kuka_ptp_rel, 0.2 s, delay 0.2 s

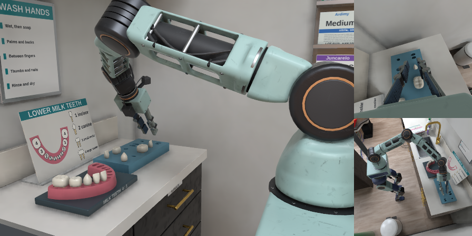R joints -4 69 -60 72 25 41 55, 581 -447 963, -1 -64 -77, -100 2 -1, 28. Torso joints 388. Base. Camera 47 504 1232, 40 -89 -21, -91 -41 -1

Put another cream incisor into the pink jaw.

PTP_REL {A1 0.32, A2 0.45, A3 -0.05, A4 -0.75, A5 0.03, A6 0.70, A7 0.54}
